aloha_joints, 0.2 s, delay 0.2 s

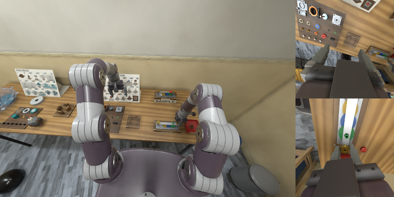R joints 4 32 39 92 0 16 -115, 419 -215 91, 0 0 -100, 93 35 0, 33. L joints 10 31 6 87 0 56 0, 503 268 306, 0 0 -100, 18 -98 0, 94. Torso joints 790. Base. Camera 20 7 861, 64 6 -77, 9 -100 0
[0.177, 0.541, 0.106, 1.525, 0.000, 0.971, 0.000, 1.00, 0.074, 0.565, 0.683, 1.604, 0.000, 0.284, -2.008, 0.35, 0.790, 0.000, 0.000, 0.000]

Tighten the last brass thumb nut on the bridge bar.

[0.177, 0.541, 0.106, 1.525, 0.000, 0.971, 0.000, 1.00, 0.077, 0.565, 0.685, 1.604, 0.014, 0.278, -1.372, 0.00, 0.790, 0.000, 0.000, 0.000]
